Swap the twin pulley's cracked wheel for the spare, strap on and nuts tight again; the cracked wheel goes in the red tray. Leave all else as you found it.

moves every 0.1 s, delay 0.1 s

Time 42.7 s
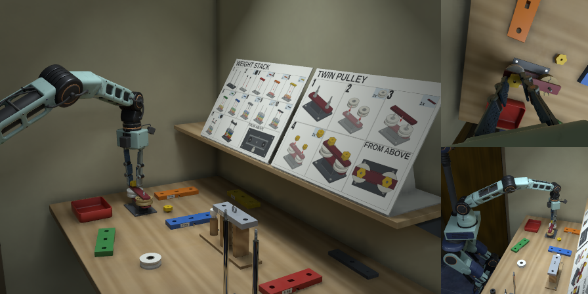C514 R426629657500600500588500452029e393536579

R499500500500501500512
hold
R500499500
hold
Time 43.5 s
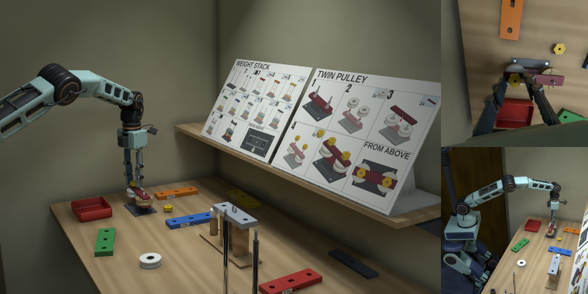C514 R426628657500600500568500427041e392535579

R500500500500557500500
R500500500500556500500
R501500500500556500500
R500500500500556500500
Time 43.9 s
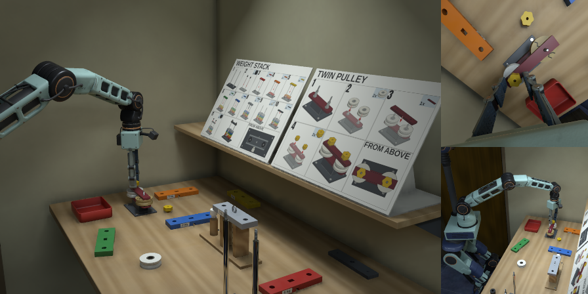C514 R426629657500600500489500401041e388533582

R500500500500556500500
R500500500500556500500
R500500500500556500500
R500500500499556501500
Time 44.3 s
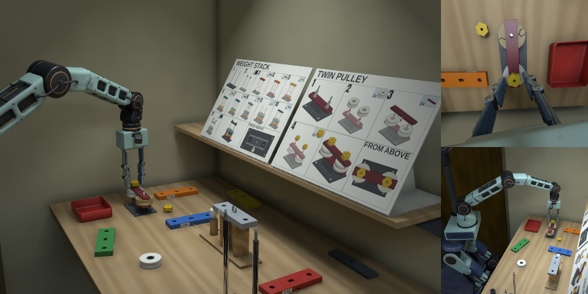C514 R426629657500600500412500452041e383531585

R500500500499556501500
R500501500500557500500
R500500500500557499500
R500500500499556500500
